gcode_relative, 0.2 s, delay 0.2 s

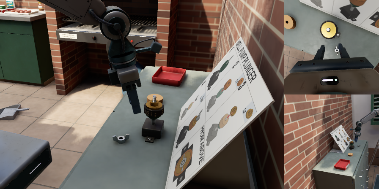R 455 237 103, 19 11 -97, 50 -87 0, 46. Camera 656 -344 432, -27 86 -44, 95 30 2

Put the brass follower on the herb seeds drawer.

G91 G1 X15.1 Y10.4 Z-0.8 A2.1 B-3.4 C0.3 S46.3
